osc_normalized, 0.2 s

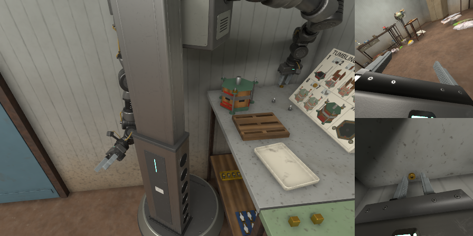R 620 -378 892, 19 14 -97, -62 78 -1, 34. L -285 220 747, -99 -1 -14, 8 77 -63, 110. Base. Camera -625 -403 1422, 70 43 -57, 50 -86 -5

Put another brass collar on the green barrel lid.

[0.040, -0.022, -0.015, 0.030, -0.011, -0.068, 0.39, 0.000, 0.000, 0.000, 0.000, 0.000, 0.000, -1.00, 0.000, 0.000, 0.000]
